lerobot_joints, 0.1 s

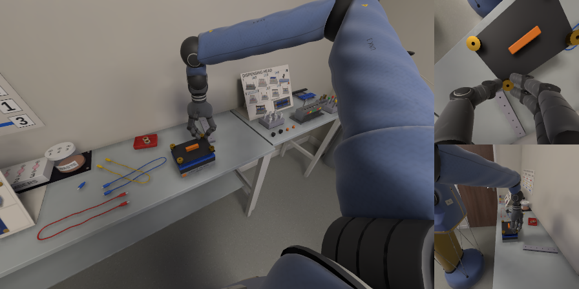R joints 118 38 -116 111 -75 17 104, 720 -211 119, 0 -1 -100, 57 82 -1, 13, tips 0 -19 176, 15 15 177, -15 17 178. Torso joints 617. Base. Camera 134 -39 590, 69 -29 -66, -39 -92 0
{"j1.pos": 118.0, "j2.pos": 38.4, "j3.pos": -116.4, "j4.pos": 111.2, "j5.pos": -75.0, "j6.pos": 16.9, "j7.pos": 104.5, "grip.pos": 8, "thumb_x.pos": 0.0, "thumb_y.pos": -19.0, "thumb_z.pos": 176.2, "index_x.pos": 15.2, "index_y.pos": 15.3, "index_z.pos": 177.2, "middle_x.pos": -15.2, "middle_y.pos": 17.4, "middle_z.pos": 177.9, "t1.pos": 617.1, "forward.pos": 0.0, "left.pos": 0.0, "turn_left.pos": 0.0}

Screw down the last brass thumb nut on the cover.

{"j1.pos": 116.9, "j2.pos": 38.7, "j3.pos": -114.8, "j4.pos": 111.2, "j5.pos": -76.2, "j6.pos": 16.2, "j7.pos": 127.7, "grip.pos": 0, "thumb_x.pos": 0.0, "thumb_y.pos": -10.7, "thumb_z.pos": 173.0, "index_x.pos": 15.2, "index_y.pos": 10.8, "index_z.pos": 175.5, "middle_x.pos": -15.2, "middle_y.pos": 9.6, "middle_z.pos": 175.1, "t1.pos": 617.6, "forward.pos": 0.0, "left.pos": 0.1, "turn_left.pos": 0.0}
